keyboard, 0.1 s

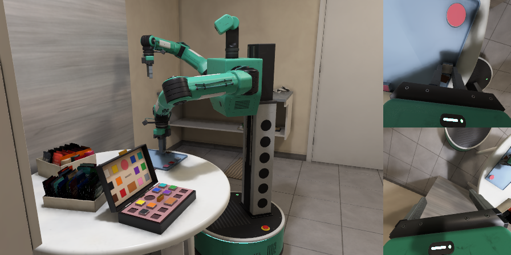R -264 152 1894, 0 100 0, 24 0 -97, 110. L -161 508 1504, 0 100 0, 34 0 94, 25. Base. Camera 1258, 0 25 97, 100 1 0

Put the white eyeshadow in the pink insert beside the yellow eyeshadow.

L> d2 r10 s4 x5
